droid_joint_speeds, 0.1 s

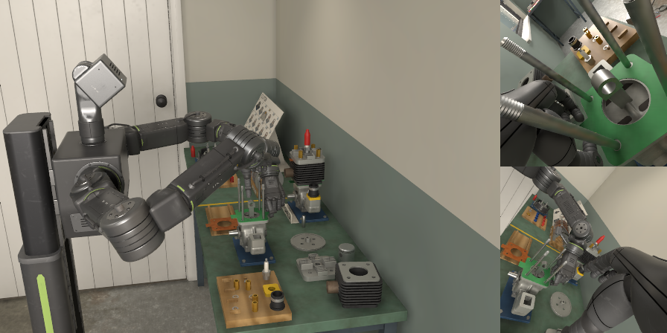R joints 116 75 -92 109 133 -62 -34, 449 -219 312, 12 29 -95, 36 88 31, 81, tips 13 -10 103, 18 89 104, 3 90 105, -11 90 102, -24 88 86. L joints 93 26 -97 82 115 -56 -42, 539 2 108, 2 4 -100, 0 100 4, 13, tips 14 -21 90, 14 -56 92, 5 -37 58, -8 -34 51, -18 -34 47. Torso joints 622. Base. Camera 236 -1392 776, 16 93 -34, 98 -18 -2

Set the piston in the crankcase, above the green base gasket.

[0.00, 0.00, 0.00, 0.00, 0.00, 0.00, 0.00, 0.00, 0.000, 0.000, 0.000, 0.000, 0.000, 0.000, 0.000, 0.000, 0.000, 0.000, 0.000, 0.000, 0.000, 0.000, 0.000, 0.00, 0.00, 0.00, 0.00, 0.00, 0.00, 0.00, 0.75, 0.000, 0.000, 0.000, 0.000, 0.000, 0.000, 0.000, 0.000, 0.011, 0.000, 0.000, 0.000, 0.000, 0.000, 0.000, 0.000, 0.000, 0.000, 0.00]
